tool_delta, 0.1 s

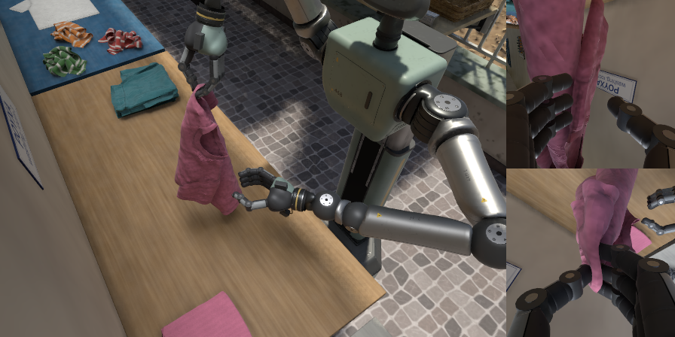R -133 511 673, -26 93 -28, 94 17 -29, 0, tips 0 -5 142, 23 11 147, 0 11 146, -23 11 147. L -36 775 574, -93 13 34, -34 1 -94, 36, tips 0 27 144, 23 -27 146, 0 -26 146, -23 -26 146. Base. Camera 1898, -1 77 64, 100 1 0

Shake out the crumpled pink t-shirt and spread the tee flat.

R500500500t500509495i500500500m500485493r500500500 L499502513510499501494t500499500i500500501m500500501r500500501 B500500500
